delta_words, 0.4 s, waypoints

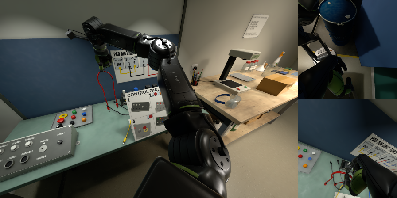R -264 217 555, -6 98 -17, -19 15 97, 0, tips 17 36 107, 19 52 109, 7 45 65, -10 42 58, -21 41 53. L -479 225 -128, -69 73 -1, -60 -56 57, 12, tips 18 -28 106, 17 -66 108, 7 -44 74, -10 -40 66, -21 -39 60. Base. Head -56 36. Camera 577, 0 59 80, 100 0 0

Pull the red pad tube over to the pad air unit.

R left 3 near 2 open 1t500505498i501495497m500500500r500500500l500500500 L left 3 down 1 near 2 tipaway 0 open 1t500500500i500500500m500500499r500499500l500500500 B495492500 E501500
